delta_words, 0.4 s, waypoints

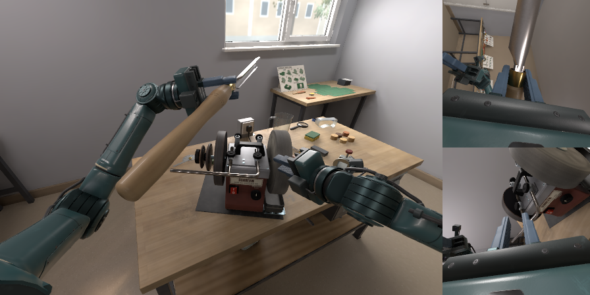R 156 291 377, -35 34 87, 48 87 -14, 23. L 25 110 424, 96 -18 -19, -20 -97 -12, 26. Base. Head 16 32. Camera 638, 0 54 84, 100 0 0

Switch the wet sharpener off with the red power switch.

R left 15 down 48 near 20 tipaway 2 ccw 3 tipright 16 close 22 L left 10 up 24 near 2 tipaway 14 ccw 3 tipright 8 close 26 B500500500
